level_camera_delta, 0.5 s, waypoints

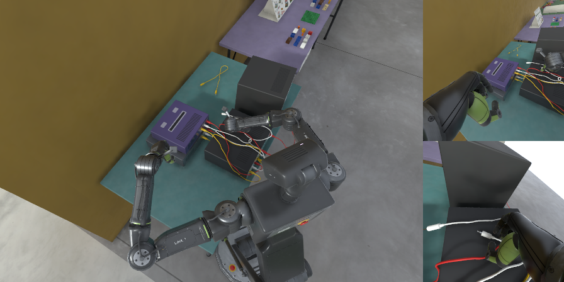R 160 1253 835, -12 96 25, 89 0 45, 11, tips 18 29 106, 18 65 108, 7 43 74, -10 40 66, -21 39 59. L -172 973 508, 39 91 15, 36 0 -93, 11, tips 18 -29 106, 17 -65 107, 6 -43 74, -10 -40 66, -21 -39 60. Base. Camera 1391, 0 86 51, 100 0 0

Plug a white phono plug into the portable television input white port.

R501509516500494500501t500500500i500501500m500500500r500500500l500500500 L500500500500500500501t500500500i500500500m500500500r500500499l500500500 B500500500
